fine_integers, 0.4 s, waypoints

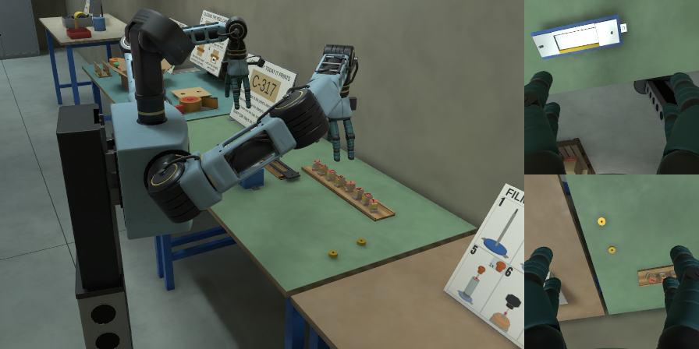R 495 -21 315, 0 0 -100, 0 100 0, 112, tips 19 -66 131, 19 66 131, -19 66 131, -19 -66 131. L 364 439 314, 0 0 -100, 0 -100 0, 112, tips 19 66 131, 19 -66 131, -19 -66 131, -19 66 131. Base. Camera -42 -1176 826, 26 87 -42, 96 -29 0
49542,-2070,31467,2,-31401,15,11170,1857,-6583,13116,1857,6567,13123,-1857,6567,13123,-1857,-6567,13123,36364,43877,31384,31404,-7,-23,11170,1857,6609,13105,1857,-6607,13105,-1857,-6607,13105,-1857,6611,13103,0,0,0

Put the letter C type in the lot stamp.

49542,-2070,31467,2,-31401,15,6310,1857,-1929,13892,1857,4008,13883,-1857,4008,13883,-1857,-4008,13883,36364,43877,31384,31404,-7,-23,11170,1857,6609,13105,1857,-6607,13105,-1857,-6607,13105,-1857,6611,13103,0,0,0
